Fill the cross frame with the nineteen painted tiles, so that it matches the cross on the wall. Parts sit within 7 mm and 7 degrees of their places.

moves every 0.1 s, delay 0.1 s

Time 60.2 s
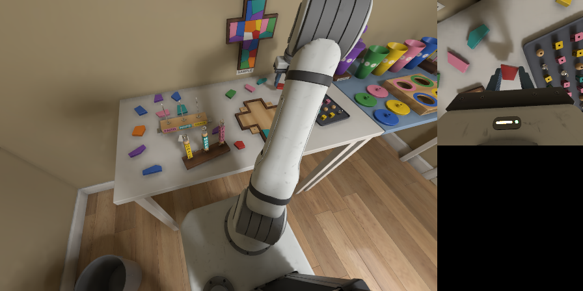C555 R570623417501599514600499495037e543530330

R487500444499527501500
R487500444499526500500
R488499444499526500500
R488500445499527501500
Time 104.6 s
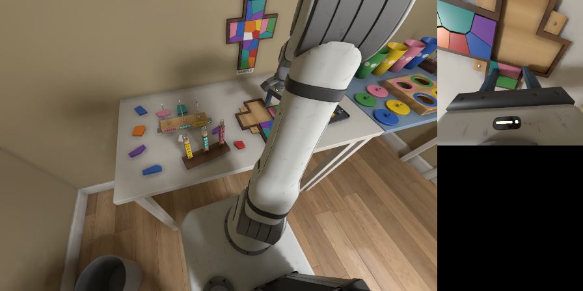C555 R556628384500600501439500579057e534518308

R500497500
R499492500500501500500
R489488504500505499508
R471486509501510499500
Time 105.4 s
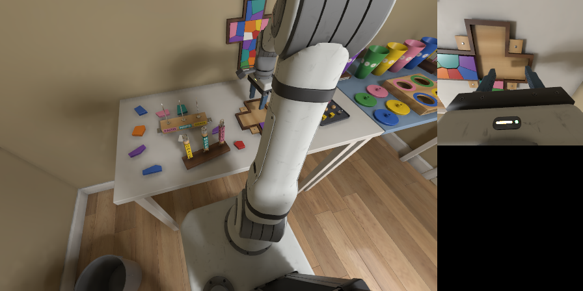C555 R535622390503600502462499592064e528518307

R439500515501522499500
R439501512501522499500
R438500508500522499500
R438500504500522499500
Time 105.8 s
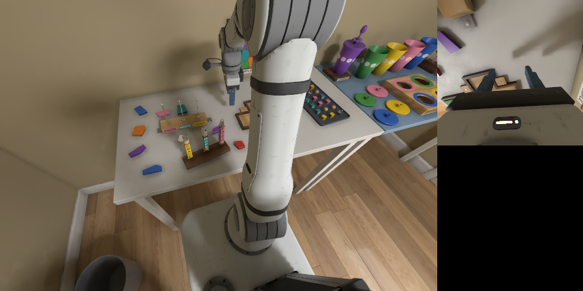C555 R509622396506600501494499600064e520520313

R438500498500522499500
R438500494500522499500
R438500490499522499500
R439500486499522499500
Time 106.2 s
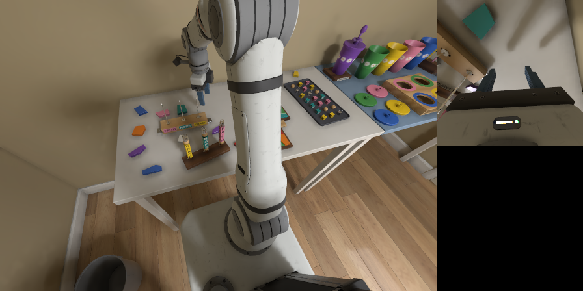C555 R481622395508600499527499596064e509522317

R440500484499522499500
R440500482499522499500
R443501482499521499500
R448503483499519500500
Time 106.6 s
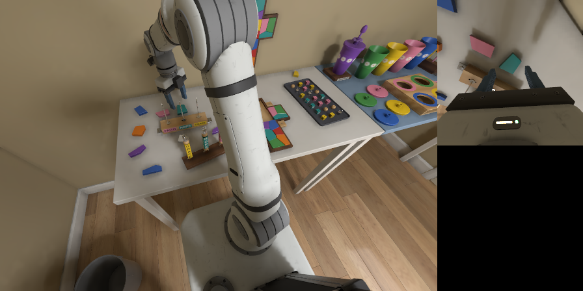C555 R455622387509599495557499582064e498526318

R460505487499515500500
R478507493499508500500
R492506497499503501500
R498503500500501501500
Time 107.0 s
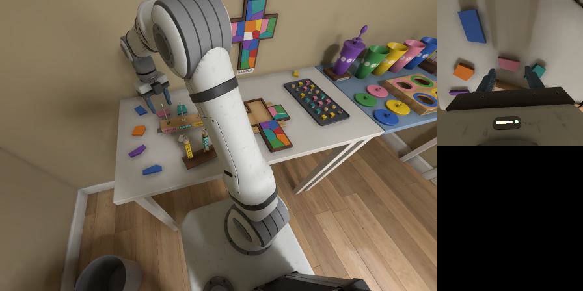C555 R440625382509599492571499571064e489530320

hold
hold
hold
hold
R500507500
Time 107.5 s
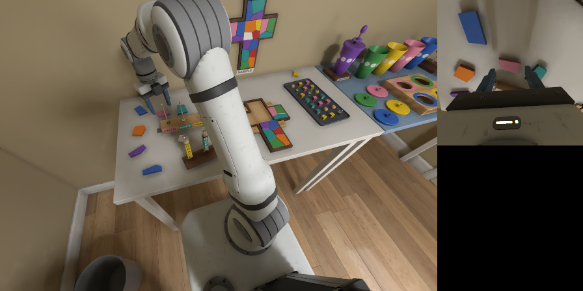C555 R440625383508599492571500571064e489530320

R501513501500501500500
R501513501
R500509500
R500505500
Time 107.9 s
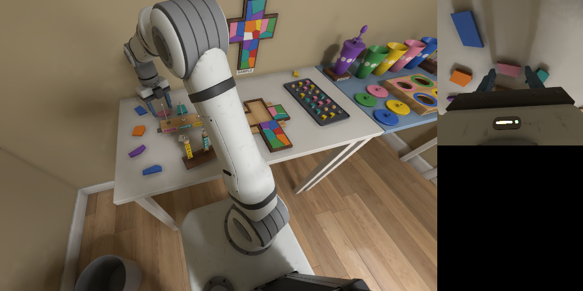C555 R440630383508599492572500570064e488531321

hold
hold
R500499500500500500480
hold
hold
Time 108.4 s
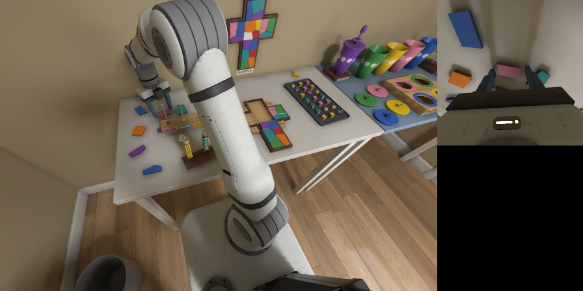C555 R440631383508599492572500570064e488531322

hold
hold
hold
hold
R500500500500500500493
R500500500500500500504
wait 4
R500494500
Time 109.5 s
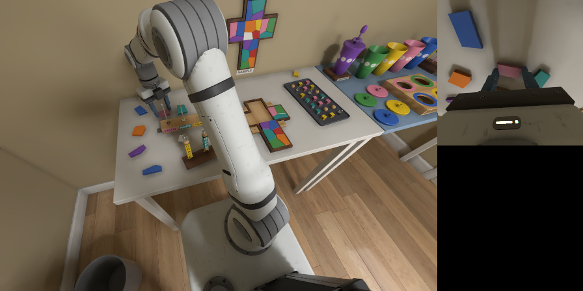C555 R440631383508599492572500570050e488531322

R503488500500498500500
R517479504500490500500
R533474509500482500500
R547477514500477500500
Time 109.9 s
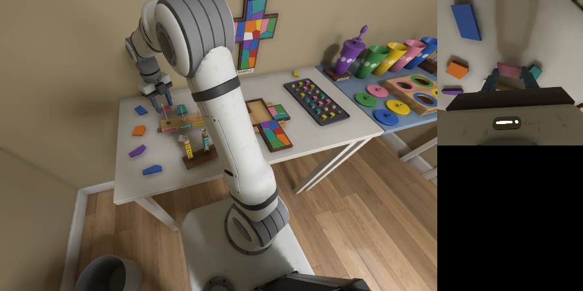C555 R445624384509599493564500577050e491529320

R557485516500475499500
R562491515500473499500
R563493511500473500500
R563495505501473499500
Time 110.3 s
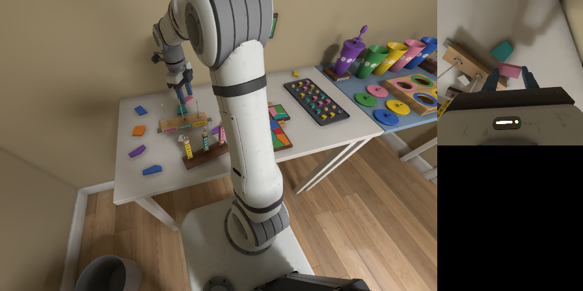C555 R470618391511599497530500595050e502524317

R564497497501473499500
R562497488500473499500
R561498481500473499500
R558501475500473499500
